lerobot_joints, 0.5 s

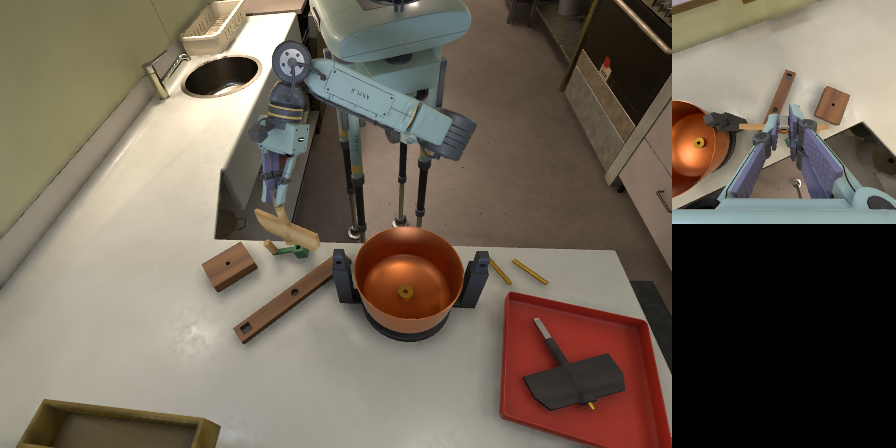R joints -2 117 55 89 87 103 -50, 592 -401 1181, 39 -36 -85, -68 -73 0, 12. Torso joints 586. Base. Camera 1110 -326 1672, -63 4 -77, 21 97 -12
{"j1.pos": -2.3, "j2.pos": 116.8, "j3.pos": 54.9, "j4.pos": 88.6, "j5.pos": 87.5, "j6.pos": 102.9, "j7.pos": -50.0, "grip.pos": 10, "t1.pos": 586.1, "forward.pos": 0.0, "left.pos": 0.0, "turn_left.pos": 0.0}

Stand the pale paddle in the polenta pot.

{"j1.pos": -15.1, "j2.pos": 117.5, "j3.pos": 49.9, "j4.pos": 88.3, "j5.pos": 86.4, "j6.pos": 107.8, "j7.pos": -49.3, "grip.pos": 0, "t1.pos": 586.2, "forward.pos": 0.1, "left.pos": 0.0, "turn_left.pos": 0.0}
